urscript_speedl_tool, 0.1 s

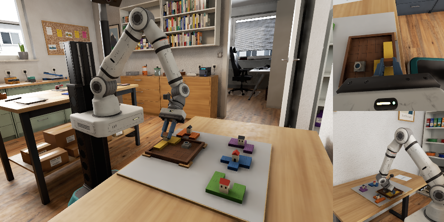R -14 318 750, -33 75 -58, -87 0 50, 21. Base. Camera 368, -1 27 96, 100 4 0

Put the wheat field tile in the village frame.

speedl(in_tool([0.000, 0.000, 0.000, 0.00, 0.00, 0.00]), a=5)
rq_move(148)
set_base([0.000, 0.000, 0.00])
